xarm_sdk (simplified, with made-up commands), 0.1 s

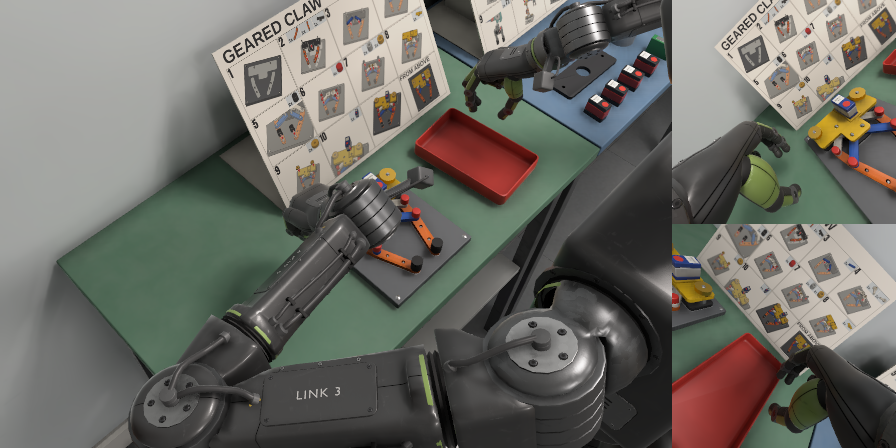R 418 -284 77, -1 0 -100, 96 27 -1, 35, tips 15 22 124, 24 72 125, 6 72 125, -10 40 66, -21 39 59. L 404 128 111, 1 -1 -100, -99 16 -1, 47, tips 15 -16 124, 24 -78 126, 6 -77 125, -10 -40 66, -22 -39 59. Base. Camera 16 492 915, 40 -40 -82, -70 -71 0
right.set_servo_cartesian([417.9, -284.3, 76.6, -179.6, -0.1, 105.7])
right.set_gripper_position(308)
right.move_thumb(15.0, 22.1, 124.1)
right.move_index(24.1, 71.8, 125.4)
right.move_middle(6.3, 71.8, 125.1)
right.move_ring(-9.6, 40.1, 65.8)
right.move_little(-21.0, 39.3, 59.3)
left.set_servo_cartesian([404.4, 127.9, 111.3, -179.6, -0.5, -99.3])
left.set_gripper_position(415)
left.move_thumb(15.0, -15.8, 124.1)
left.move_index(23.5, -77.7, 125.6)
left.move_middle(6.3, -77.5, 125.2)
left.move_ring(-9.8, -39.9, 65.6)
left.move_little(-21.6, -39.1, 59.3)
base.move(0.0, 0.0, 0.0)

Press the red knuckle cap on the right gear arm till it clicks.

right.set_servo_cartesian([417.8, -284.0, 77.1, -179.6, 0.0, 105.7])
right.set_gripper_position(307)
right.move_thumb(15.0, 21.6, 124.3)
right.move_index(24.2, 72.3, 125.0)
right.move_middle(5.8, 72.0, 124.7)
right.move_ring(-9.7, 40.0, 65.7)
right.move_little(-21.6, 39.3, 59.5)
left.set_servo_cartesian([392.0, 178.5, 111.5, -180.3, -0.6, -101.9])
left.set_gripper_position(413)
left.move_thumb(15.1, -15.9, 124.2)
left.move_index(23.5, -78.3, 125.7)
left.move_middle(6.3, -77.9, 125.2)
left.move_ring(-9.8, -39.9, 65.8)
left.move_little(-21.2, -39.1, 58.6)
base.move(-0.1, -0.2, 0.0)
